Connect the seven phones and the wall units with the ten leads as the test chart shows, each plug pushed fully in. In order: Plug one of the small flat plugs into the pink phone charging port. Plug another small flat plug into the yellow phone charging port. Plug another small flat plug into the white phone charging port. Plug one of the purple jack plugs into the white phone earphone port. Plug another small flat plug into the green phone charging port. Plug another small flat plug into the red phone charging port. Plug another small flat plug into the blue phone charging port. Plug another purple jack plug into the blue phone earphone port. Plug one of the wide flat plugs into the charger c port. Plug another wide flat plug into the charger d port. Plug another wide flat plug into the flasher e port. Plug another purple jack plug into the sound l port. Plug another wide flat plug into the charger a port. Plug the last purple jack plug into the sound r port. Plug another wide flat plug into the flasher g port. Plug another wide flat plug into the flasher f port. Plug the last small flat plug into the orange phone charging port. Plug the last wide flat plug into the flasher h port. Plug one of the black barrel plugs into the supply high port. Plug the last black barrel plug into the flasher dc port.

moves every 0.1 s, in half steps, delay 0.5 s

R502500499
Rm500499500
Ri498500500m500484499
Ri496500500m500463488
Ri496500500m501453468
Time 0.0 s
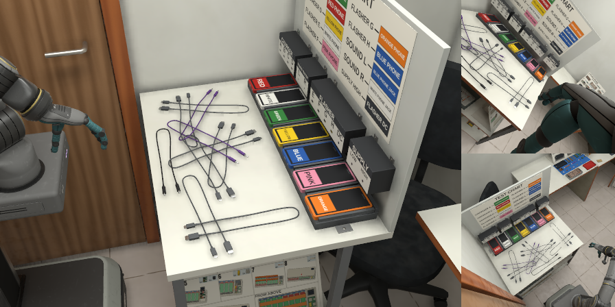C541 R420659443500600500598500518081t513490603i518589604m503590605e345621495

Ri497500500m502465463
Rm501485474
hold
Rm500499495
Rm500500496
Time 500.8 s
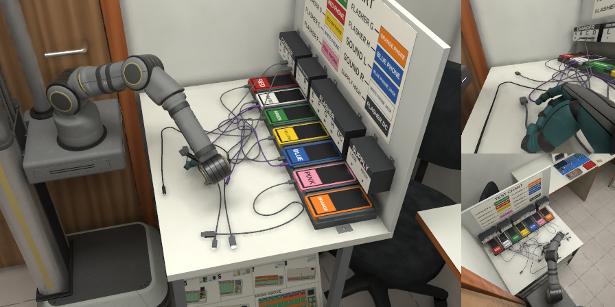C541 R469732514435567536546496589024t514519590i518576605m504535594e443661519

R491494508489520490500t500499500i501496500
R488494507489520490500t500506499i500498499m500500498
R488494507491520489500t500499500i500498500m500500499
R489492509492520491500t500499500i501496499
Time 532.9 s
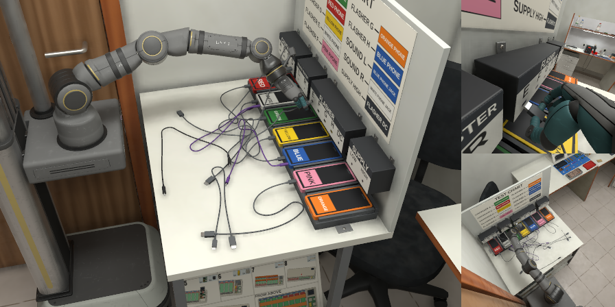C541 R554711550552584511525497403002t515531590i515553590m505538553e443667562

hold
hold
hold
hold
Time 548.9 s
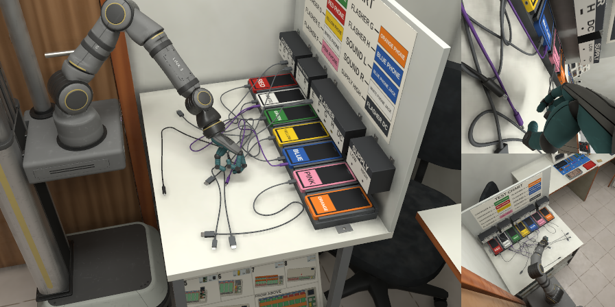C541 R496732497486588455595500470010t514523591i515556592m505536562e427639557

R513506494
R515502496
R515500494
R515500496
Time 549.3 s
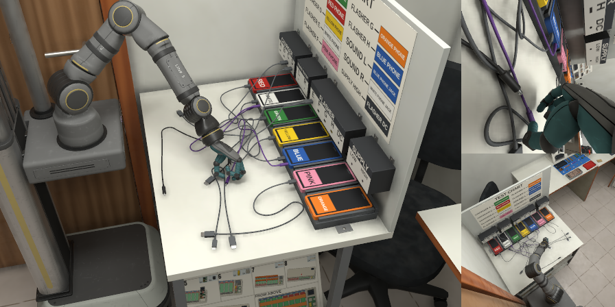C541 R496737497487588455596500473010t514523591i515556592m505536562e429643560

R512502497
R506504498
R500504500
R497504499
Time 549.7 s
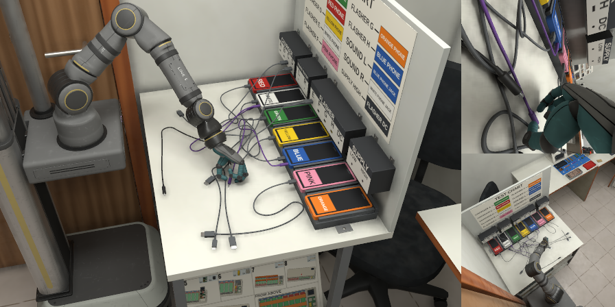C541 R498738496488588455596500473010t514523591i515556592m505536562e431644559

R496504500
Rt501500500
hold
Rt501499501
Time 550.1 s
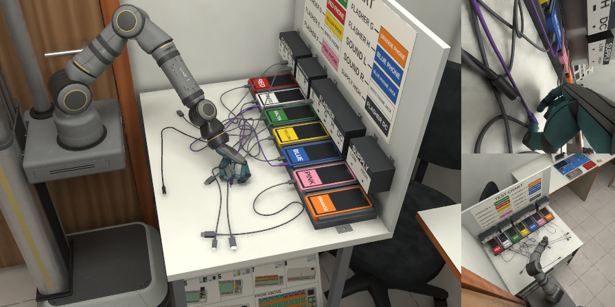C541 R499738496488588455596500473010t514523591i515556592m505536562e432645557

hold
hold
Rt501503501i500495500
Rt501504501
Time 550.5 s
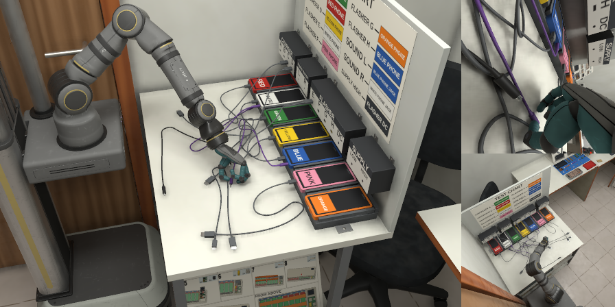C541 R499738496488588455596500473009t514524589i515556592m505536562e432645558

Ri501495500
R502504499i501495500
Ri501495500
Rt501502500i500495500
Rt501497500i500495499
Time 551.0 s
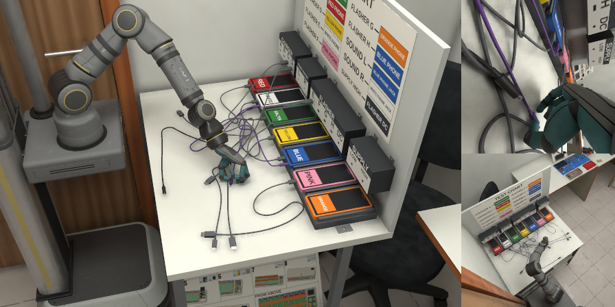C541 R499738496488588455596500473007t514525590i515553592m505536562e432645558

Ri500495499
Rt501501500i500498499
Rt502505499i501497498m500500498
Rt502508498i501495497m500500497
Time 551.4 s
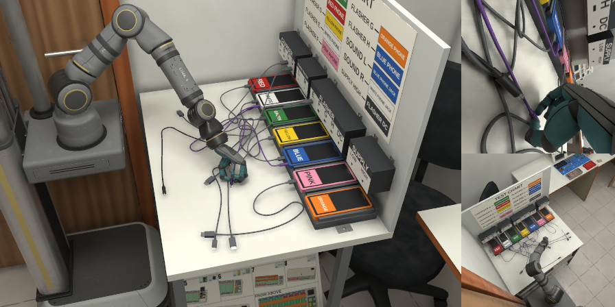C541 R499738496488588455596500473002t514527590i516547592m505536562e432645558

Ri501494496
Rt502508497m500500497
hold
R502500499m500500497
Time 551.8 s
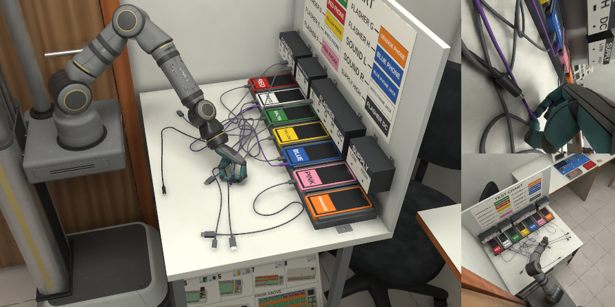C541 R499738496488588455596500473001t514527590i516544592m505536562e432645558

R502494499
R502486499
R499476498t501507498i501494497m500500498
R499468498t501505499i501496498m500500498
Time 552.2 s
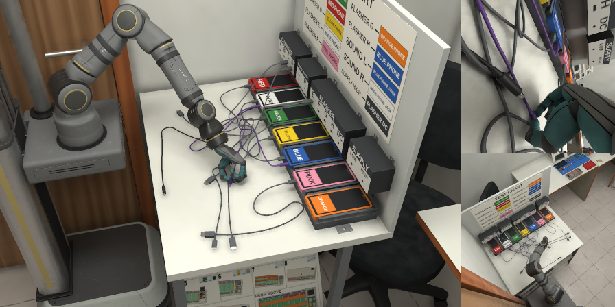C541 R499738496488588455596500473001t514527590i516544592m505537558e432645558

R499464498t501504499i501497498m500501498
R500470500m500501500
hold
hold
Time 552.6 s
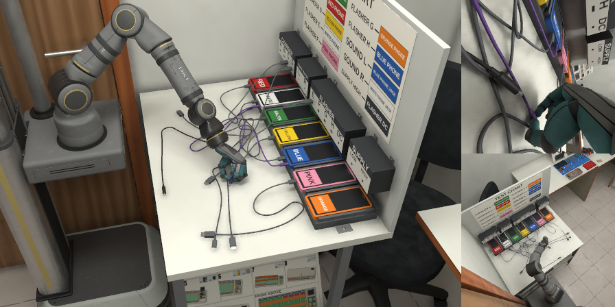C541 R499737496488588455596500473001t514527590i516544592m505537556e431644557

hold
hold
R507486512498488501500
R512472528496474502500
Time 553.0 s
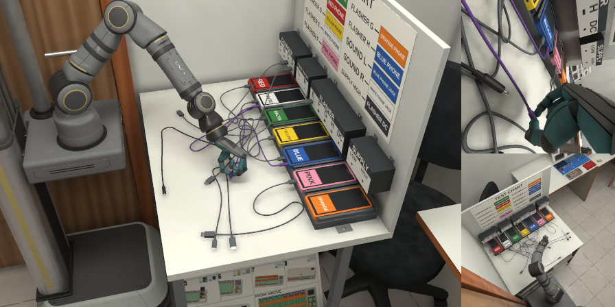C541 R499732496488588455596499473001t515528591i516545592m505537554e428640555

R518456547494460501500
R522448560492450501500
R527448573492444501500
R528450580491440499500
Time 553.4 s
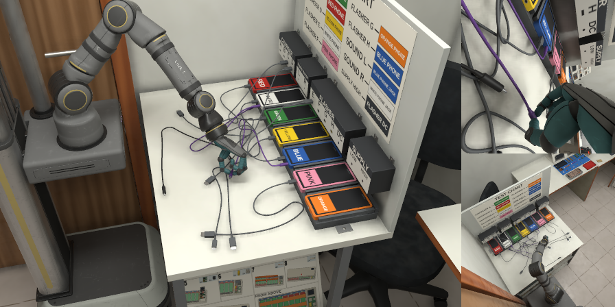C541 R499731496488588455596500473001t515528591i516545592m505538555e427639554

R527454584492440497500
R527460588492440497500
R528466590492440497500
R531470591492440497500
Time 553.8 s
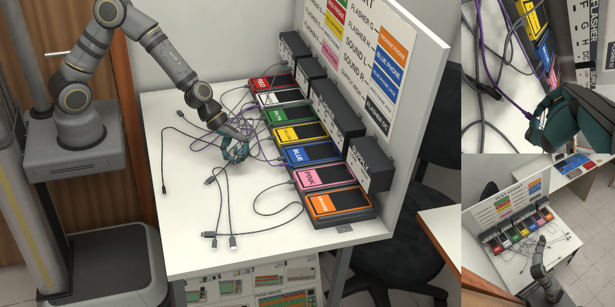C541 R502724504499586450600500497001t515528591i516545592m505538555e422635554

R529472594494440496500
R532476595494440496500
R532480595495440493500
R534484594495442493500t500505498i500496498
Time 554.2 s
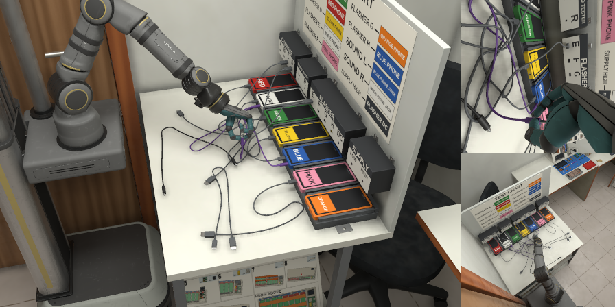C541 R508716519518584448594500533001t515528591i516545592m505538555e415629550

R535486592495440493500
R536488589495440493500t501506497i501495497m500500499
R537492586497440493500t501507497i501494497
R538494584499440492500i501493496m500500498
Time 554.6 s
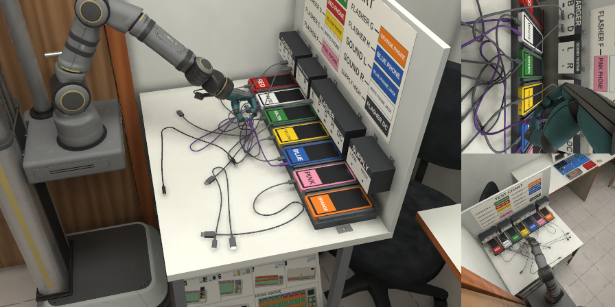C541 R515711538541580456574500568001t515528591i516545592m505538555e414628545

R540496578499440492500t501505498i501495497
R543496575499440492500t501505498i501495497
R546498567501440491500t501506498i501495498
R548500562501442491500
